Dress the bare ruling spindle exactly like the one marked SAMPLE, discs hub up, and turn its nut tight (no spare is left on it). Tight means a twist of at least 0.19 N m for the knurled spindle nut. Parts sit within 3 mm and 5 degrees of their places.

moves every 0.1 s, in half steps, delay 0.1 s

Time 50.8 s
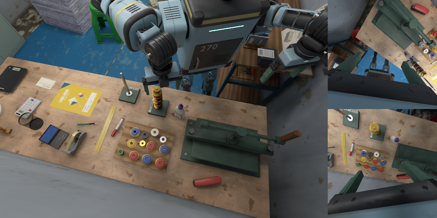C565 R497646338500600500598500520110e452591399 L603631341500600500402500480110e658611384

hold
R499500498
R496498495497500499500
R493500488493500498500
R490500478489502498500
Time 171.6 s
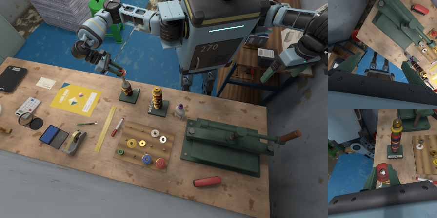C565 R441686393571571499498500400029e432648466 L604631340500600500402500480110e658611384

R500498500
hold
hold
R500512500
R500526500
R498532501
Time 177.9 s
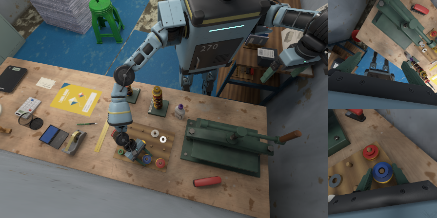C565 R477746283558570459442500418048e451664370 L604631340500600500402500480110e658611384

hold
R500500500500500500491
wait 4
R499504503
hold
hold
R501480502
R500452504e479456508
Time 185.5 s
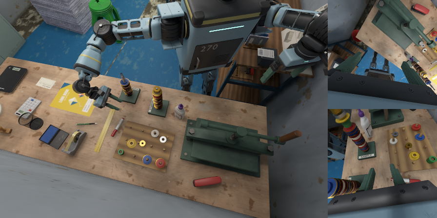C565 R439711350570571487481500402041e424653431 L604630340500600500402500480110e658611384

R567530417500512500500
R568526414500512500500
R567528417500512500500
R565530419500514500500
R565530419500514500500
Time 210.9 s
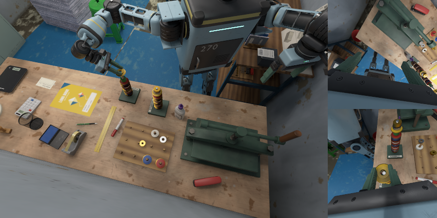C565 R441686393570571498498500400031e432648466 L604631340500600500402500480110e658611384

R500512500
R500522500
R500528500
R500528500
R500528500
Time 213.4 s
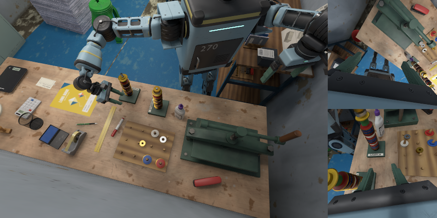C565 R442708359571571498498499400049e424651435 L604631340500600500402500480110e658611384

R582542434
R583542436500502500500
R585542436
R584542434
R582542434498502501500
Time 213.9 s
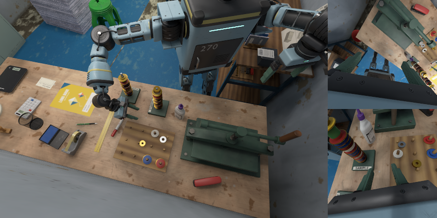C565 R464720342571571498497500400049e424650416 L604631340500600500402500480110e658611384

R583542436
R583542436
R582542434500502500500e538504410
R582542434e547506409
R578540436e550512417
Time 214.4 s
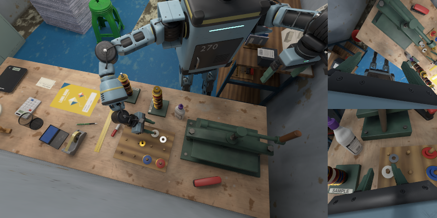C565 R486732324571571497496500400049e432651393 L604631340500600500402500480110e658611384

R566536449500502500500e545516433
R548526462
R526510477
R509504495
hold
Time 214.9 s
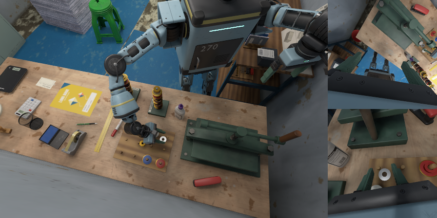C565 R500738314571571497495500400049e442654377 L604631340500600500402500480110e658611384

hold
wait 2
R500502500
R499504503
hold
R500502500
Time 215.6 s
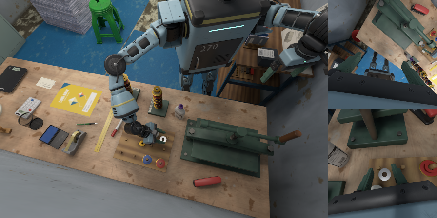C565 R500739314571571497495500400049e442654377 L604631340500600500402500480110e658611384

hold
hold
R500520500
R500540500
R500548500
R499540498
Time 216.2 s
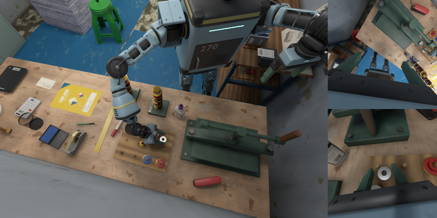C565 R500744314571571497495500400049e444657375 L604631340500600500402500480110e658611384

R500524500498502501500
R500508500
hold
R500506500500500500480
hold
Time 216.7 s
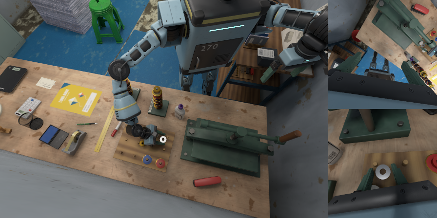C565 R500748314571570496495500400047e445660374 L604631341500600500402500480110e658611384

hold
hold
R501492497
R501468497
R497436503
R490412514e468450534
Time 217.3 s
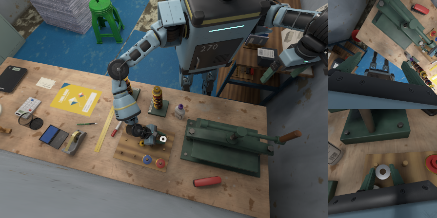C565 R500745314571571496495499400039e444658375 L604631340500600500402500480110e658611384

R479410534
R464424552502498499500
R451442568
R448444571
R447442574499498498500
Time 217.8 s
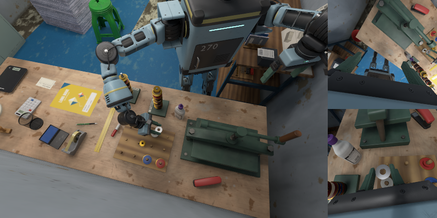C565 R492725324570571496495500400039e432649392 L604631340500600500402500480110e658611384

R447444574
R449444573502496499500
R449444573e483522596
R446444572
R447444574
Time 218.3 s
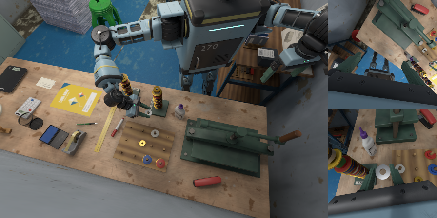C565 R478709344570571497496499400039e424651419 L604631340500600500402500480110e658611384

R447442574
R447444574e507516579
R445446575502496499500e510516571
R443448575e512514566
R442456578
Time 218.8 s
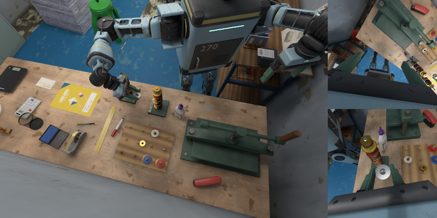C565 R463695363570571497497500400039e425656442 L604631340500600500402500480110e658611384

R441464580499498498500
R440478583
R438488584500498500500e520478563
R443496575e516456554
R455502560e513454540
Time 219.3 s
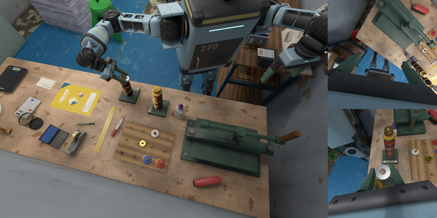C565 R447687384571571498498499400039e430656460 L604631340500600500402500480110e658611384

R472502539e509468524
R487502516e504484509
hold
hold
hold
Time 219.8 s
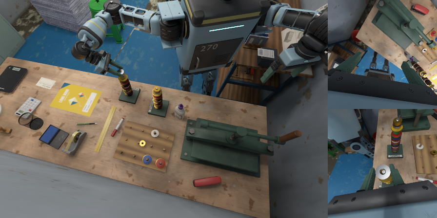C565 R440687393571571498498499400039e432649466 L604631340500600500402500480110e658611384

hold
R502498499
R501496497
hold
hold
hold
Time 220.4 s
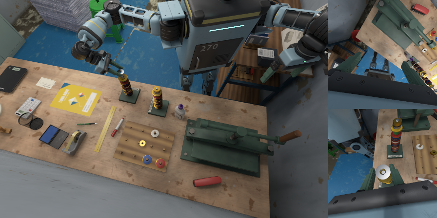C565 R441687393571571499498500400039e432649466 L604631340500600500402500480110e658611384

R500510500
R500522500
R502528499
R502528499
R501528502
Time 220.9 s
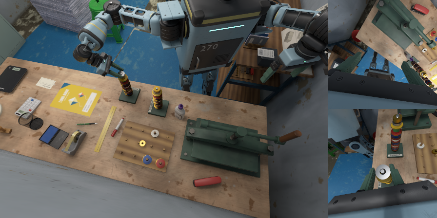C565 R441692393571571499498500400039e432650466 L604631340500600500402500480110e658611384

R501524502500500500514
R500516500500500500511
hold
hold
hold
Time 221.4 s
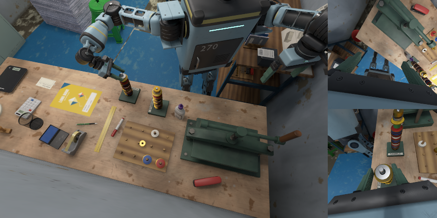C565 R441696393571570499498500400050e432651466 L604631340500600500402500480110e658611384

hold
R490486502
R476476499500500500494
R455488489
R443510475
R460528445
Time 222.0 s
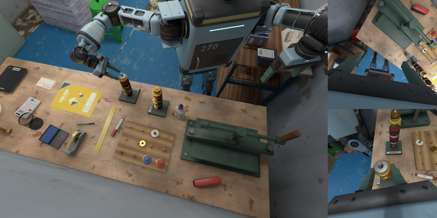C565 R434693392571570498498499400044e430650463 L604631341500600500402500480110e658611384

R487538415501502502500
R511544401
R527546402
R536546405
R542546407498502501500
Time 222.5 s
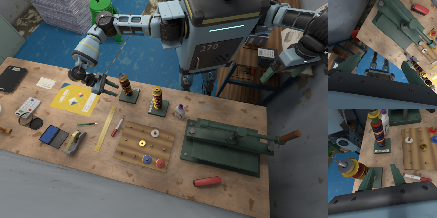C565 R434704369571571499498500400044e424650443 L604631340500600500402500480110e658611384

R547546409
R549546410500502500500
R554546411500502500500
R553546409
R550544412
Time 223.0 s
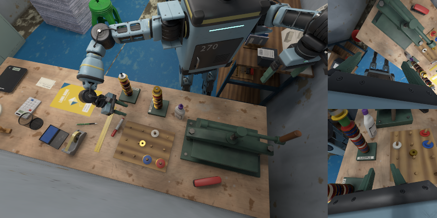C565 R447716345571570498497500400044e424650419 L604631340500600500402500480110e658611384

R550546412498502501500
R552546412
R552546412
R550544412501502502500e552516401
R549542415e557522408
